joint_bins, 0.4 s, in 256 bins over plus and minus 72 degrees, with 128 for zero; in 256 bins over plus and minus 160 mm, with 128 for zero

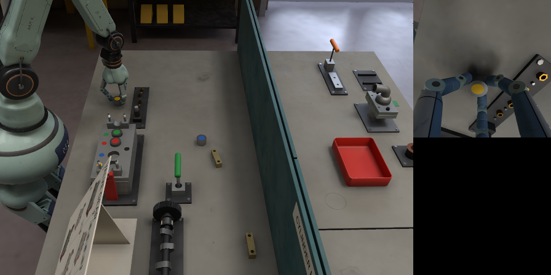R joints -33 15 138 -11 21 42, 256 178 25, 0 0 -100, 100 2 0, 32, tips 0 -28 146, 14 8 147, -24 14 147. Torso joints 285. Base. Camera 499 -1082 977, 6 73 -68, 100 -6 3

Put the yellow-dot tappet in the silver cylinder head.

128 125 128 129 131 127 24 128 134 126 122 125 124 136 124 125 128 128 128 128
